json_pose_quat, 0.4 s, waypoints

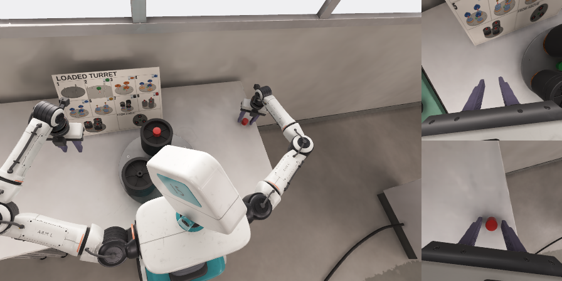R 518 -467 19, 0 0 -100, -41 -91 0, 56. L 439 346 203, 0 0 -100, -21 -98 0, 41. Base. Camera -26 146 1196, 35 -30 -89, -28 -94 20
{"right": {"position": [0.518, -0.467, 0.019], "rotation": [0.001, 0.978, -0.209, 0.001], "gripper": 0.056}, "left": {"position": [0.439, 0.346, 0.203], "rotation": [0.000, 0.994, -0.105, 0.002], "gripper": 0.041}, "base": [0.000, 0.000, 0.000]}

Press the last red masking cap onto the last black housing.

{"right": {"gripper": 0.016}, "left": {"rotation": [0.000, 0.994, -0.105, 0.001]}}
